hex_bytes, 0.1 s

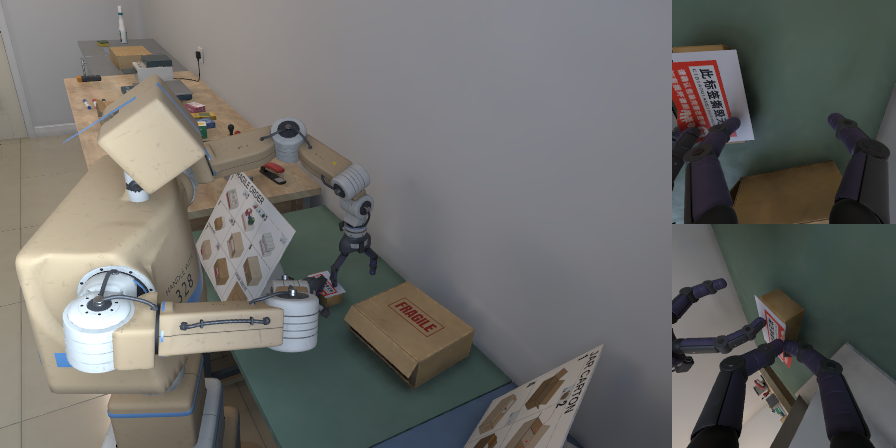R -3 823 1068, 31 54 78, -57 77 -30, 0, tips 0 -6 145, 0 5 146. L 95 816 1133, 4 100 3, 88 -5 47, 104, tips 0 60 146, 0 -60 146. Base. Camera 1684, 3 50 87, 100 -5 0

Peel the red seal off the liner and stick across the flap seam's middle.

7F27DB7E9800800800FFF8008008008008008008008008008008008002FC800800800800800800800800800
